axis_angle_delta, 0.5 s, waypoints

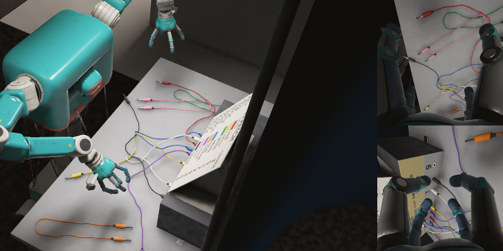R 462 -311 178, 68 13 -72, -63 61 -49, 40, tips 0 -27 123, 27 0 123, 0 27 123, -27 0 123. L 288 353 297, 16 0 -99, 69 71 11, 126, tips 0 73 123, 73 0 123, 0 -73 123, -72 0 123. Base. Camera 897 -1080 1513, -20 64 -74, 90 42 13

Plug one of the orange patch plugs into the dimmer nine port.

right position: -1.1 -8.3 -7.1; rotation: 0.03 -0.11 0.99 11.8; thumb: 0.0 0.0 0.1; index: 0.1 0.0 0.0; middle: 0.0 0.1 0.0; ring: 0.0 0.0 0.0
left position: 0.0 0.0 0.0; thumb: 0.0 0.0 0.0; index: 0.0 0.0 0.0; middle: 0.0 0.0 0.0; ring: 0.0 0.0 0.0
base: 0.0 0.0 0.0
